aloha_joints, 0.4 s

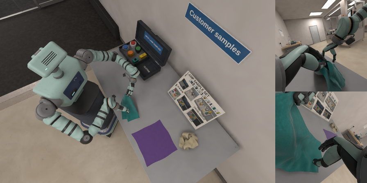R joints 61 23 -72 104 52 -105 120, 442 35 75, 6 5 -100, 100 7 6, 35, tips 13 17 104, 18 63 105, 3 66 105. L joints 23 48 -18 103 128 -71 -4, 418 155 154, -27 -61 -75, -62 70 -35, 0, tips 13 -36 102, 18 -47 105, 3 -46 103. Torso joints 296. Base. Camera 696 -250 1207, -18 40 -90, 93 37 -2
[0.393, 0.845, -0.318, 1.793, 2.238, -1.248, -0.071, 0.00, 0.013, -0.036, 0.102, 0.018, -0.047, 0.105, 0.003, -0.046, 0.103, 1.057, 0.394, -1.262, 1.823, 0.915, -1.835, 2.089, 0.44, 0.013, 0.017, 0.104, 0.018, 0.063, 0.105, 0.003, 0.066, 0.105, 0.296, 0.000, 0.000, 0.000]

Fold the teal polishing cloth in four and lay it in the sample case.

[0.393, 0.846, -0.317, 1.794, 2.239, -1.248, -0.070, 0.00, 0.015, -0.045, 0.098, 0.017, -0.039, 0.101, 0.003, -0.046, 0.103, 1.161, 0.449, -1.285, 1.613, 0.923, -1.387, 1.621, 0.45, 0.013, 0.014, 0.104, 0.018, 0.064, 0.105, 0.003, 0.064, 0.105, 0.296, 0.000, 0.000, 0.000]
